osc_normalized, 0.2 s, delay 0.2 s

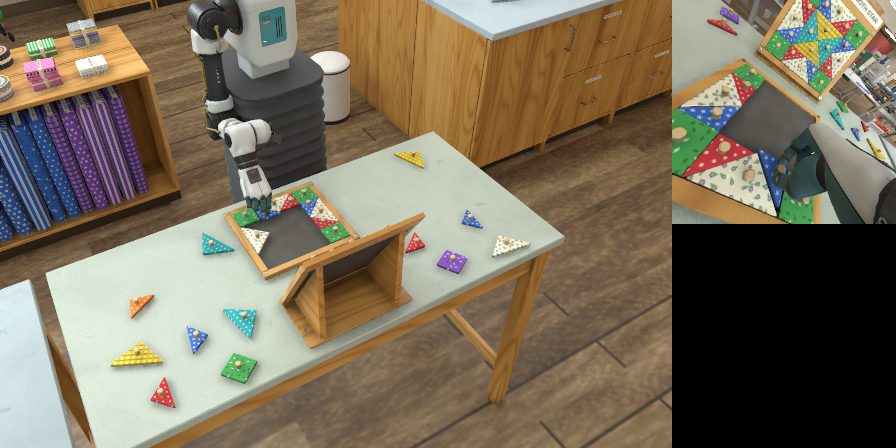R 434 -257 36, 0 0 -100, 99 -11 0, 2, tips 15 34 125, 16 58 126, 6 44 67, -10 41 60, -21 41 54. Base. Camera 1671 -756 1182, -63 38 -68, 53 85 -2

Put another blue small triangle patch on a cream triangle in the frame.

[-0.015, -0.007, -0.006, 0.000, 0.000, 0.000, 1.00, 0.000, 0.000, 0.000, 0.000, 0.000, 0.000, 0.000, 0.000, 0.000, 0.000, 0.000, 0.000, 0.000, 0.000, 0.000, 0.000, 0.000, 0.000]
